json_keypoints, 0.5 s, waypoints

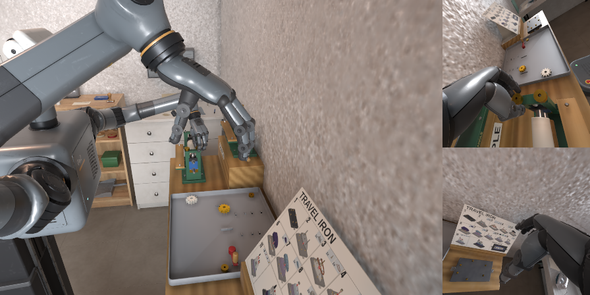R 413 -331 590, 0 0 -100, 91 -42 0, 96, tips 17 -13 122, 29 106 123, 6 107 125, -18 107 121. L 500 457 195, -1 1 -100, -35 94 1, 28, tips 17 -24 123, 25 -69 125, 6 -69 125, -13 -41 60. Base. Camera 340 -730 775, 20 88 -44, 97 -22 1
{"right": {"points": [413.5, -331.1, 709.6, 360.5, -306.1, 589.9, 465.6, -355.2, 589.3], "thumb": [16.8, -12.7, 121.9], "index": [29.1, 106.0, 123.5], "middle": [5.6, 107.0, 124.6], "ring": [-18.0, 106.8, 121.1]}, "left": {"points": [500.7, 456.2, 314.7, 491.6, 479.4, 194.9, 508.6, 434.3, 194.6], "thumb": [16.9, -24.2, 123.3], "index": [25.5, -68.8, 124.8], "middle": [5.6, -69.0, 124.5], "ring": [-13.3, -40.8, 59.5]}, "base": [0.0, 0.0, 0.000]}

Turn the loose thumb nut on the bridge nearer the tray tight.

{"right": {"points": [412.3, -331.9, 708.9, 359.4, -306.9, 589.1, 464.5, -356.0, 588.7]}, "left": {"points": [500.7, 456.0, 315.2, 475.2, 459.0, 195.3, 525.3, 452.3, 195.1], "thumb": [16.9, -23.4, 123.3], "index": [25.4, -69.6, 124.8], "middle": [5.6, -69.6, 124.5], "ring": [-13.2, -40.4, 66.0]}, "base": [-0.1, 0.0, 0.001]}
